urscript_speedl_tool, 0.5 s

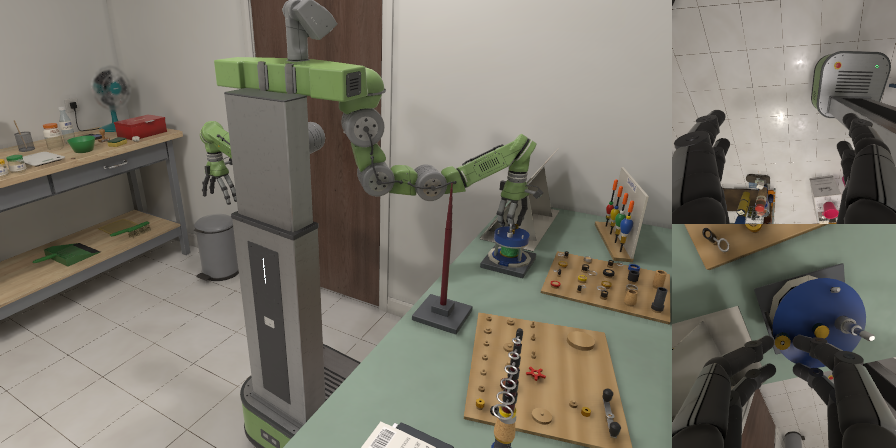R 566 693 1510, 0 100 0, -73 0 -68, 20, tips 18 -18 147, 18 18 147, -18 18 147, -18 -18 147. L -478 696 1834, 0 100 0, 77 0 -63, 126, tips 18 74 147, 18 -74 147, -18 -74 147, -18 74 147. Base. Camera 820, -1 41 91, 100 3 0

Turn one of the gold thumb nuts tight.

speedl(in_tool([0.000, 0.000, -0.001, 0.00, 0.00, -0.01]), a=5) # right
rq_move(254) # right
set_thumb([0.000, 0.012, -0.002]) # right
set_index([0.000, -0.011, 0.001]) # right
set_middle([0.000, -0.010, 0.001]) # right
set_ring([0.000, 0.010, 0.001]) # right
speedl(in_tool([0.000, 0.000, 0.000, 0.00, 0.00, 0.00]), a=5) # left
rq_move(0) # left
set_thumb([0.000, 0.000, 0.000]) # left
set_index([0.000, 0.000, 0.000]) # left
set_middle([0.000, 0.000, 0.000]) # left
set_ring([0.000, 0.000, 0.000]) # left
set_base([0.000, 0.000, 0.000])
